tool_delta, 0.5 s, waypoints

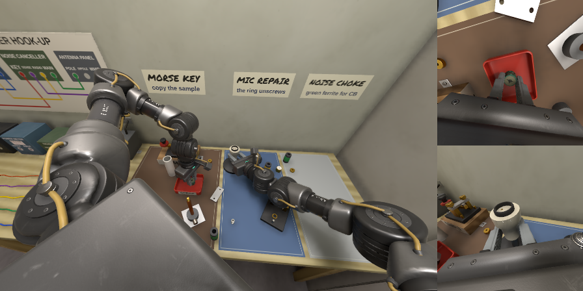R 72 535 493, -44 26 86, 89 0 45, 33. L -119 580 380, 0 100 0, -52 0 -85, 24. Base. Head 39 44. Camera 618, 0 69 72, 100 0 0

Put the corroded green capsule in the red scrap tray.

R500500500500500500467 L500500513500500500476 B500500500
